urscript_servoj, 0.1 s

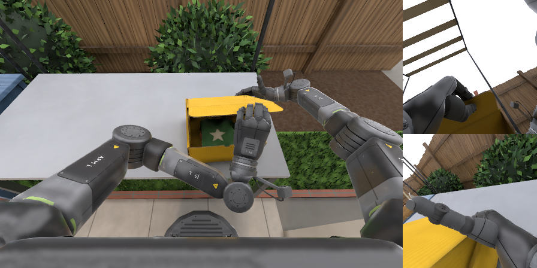R joints 64 33 -73 38 -38 63 165, 588 -180 126, -37 82 -44, 93 33 -16, 76, tips 123 5 34, 21 97 125, 5 96 125, -12 96 121, -28 97 106. L joints 59 -2 -106 109 -65 -101 88, 366 -159 316, 95 -28 -12, -12 0 -99, 0, tips 16 -38 124, 21 -51 126, 4 -50 125, -12 -48 122, -29 -49 109. Torso joints 331. Base. Head 0 54. Camera 73 -2 632, 57 0 -82, 0 -100 0
servoj([1.1174, 0.5686, -1.2746, 0.6666, -0.6569, 1.1082, 2.8814]) # right
rq_move(54) # right
set_thumb([0.123, 0.005, 0.034]) # right
set_index([0.021, 0.097, 0.125]) # right
set_middle([0.005, 0.096, 0.125]) # right
set_ring([-0.012, 0.096, 0.121]) # right
set_little([-0.028, 0.097, 0.106]) # right
servoj([1.0363, -0.0408, -1.8474, 1.9007, -1.1313, -1.7551, 1.5412]) # left
rq_move(255) # left
set_thumb([0.016, -0.038, 0.124]) # left
set_index([0.021, -0.051, 0.126]) # left
set_middle([0.004, -0.050, 0.125]) # left
set_ring([-0.012, -0.048, 0.122]) # left
set_little([-0.029, -0.049, 0.109]) # left
set_torso([0.331])
set_base([0.000, 0.000, 0.0000])
set_head([0.0015, 0.9493])

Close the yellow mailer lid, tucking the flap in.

servoj([1.1185, 0.5735, -1.2761, 0.6758, -0.6581, 1.1073, 2.8871]) # right
rq_move(63) # right
set_thumb([0.122, 0.005, 0.034]) # right
set_index([0.022, 0.096, 0.125]) # right
set_middle([0.004, 0.091, 0.127]) # right
set_ring([-0.011, 0.097, 0.121]) # right
servoj([1.0037, -0.0454, -1.8443, 1.8423, -1.2126, -1.7427, 1.5356]) # left
set_thumb([0.017, -0.067, 0.110]) # left
set_index([0.019, -0.032, 0.117]) # left
set_middle([0.004, -0.043, 0.122]) # left
set_ring([-0.011, -0.042, 0.119]) # left
set_little([-0.027, -0.047, 0.109]) # left
set_base([0.000, 0.000, -0.0001])
set_head([0.0019, 0.9476])
